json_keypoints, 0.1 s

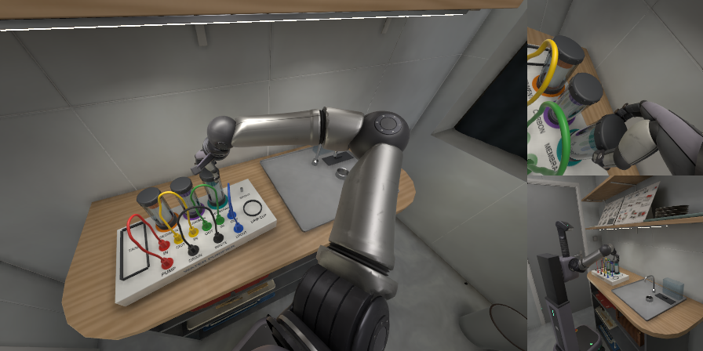R 505 -194 1034, -2 1 -100, 99 10 -1, 51, tips 12 8 104, 20 71 105, 5 72 105, -8 36 48. Base. Head -43 45. Camera 111 -57 1412, 52 -48 -70, -68 -74 0
{"arm": {"points": [506.9, -195.8, 1154.4, 469.6, -197.9, 1034.9, 540.5, -190.9, 1033.9], "thumb": [12.4, 8.1, 104.5], "index": [20.2, 71.4, 105.0], "middle": [5.5, 72.4, 105.3], "ring": [-8.3, 35.8, 47.9]}, "base": [0.0, 0.0, 0.000], "head": [-0.742, 0.780]}

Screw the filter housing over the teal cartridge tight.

{"arm": {"points": [506.5, -197.2, 1154.5, 480.6, -182.4, 1034.9, 530.0, -210.1, 1034.2], "thumb": [14.4, 14.1, 104.5], "index": [19.2, 64.4, 105.0], "middle": [5.5, 67.4, 104.2], "ring": [-8.3, 35.9, 47.5]}, "base": [-0.1, 0.0, 0.000]}
